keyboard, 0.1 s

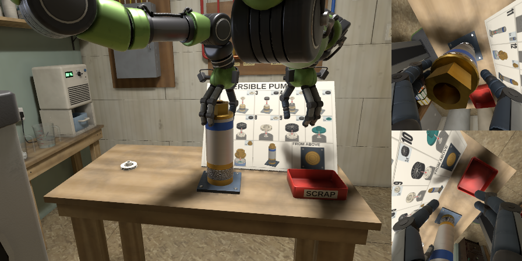R 278 189 718, 0 100 0, 38 0 -93, 67, tips 0 -43 145, 12 41 147, -12 41 147. L 59 184 705, -13 98 -16, 64 21 74, 91, tips 0 55 145, 12 -53 146, -12 -53 146. Base. Camera 1177, -1 29 96, 100 4 0

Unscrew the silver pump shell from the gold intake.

L> x7 thumb 0 -6 0 index 0 7 0 middle 0 7 0
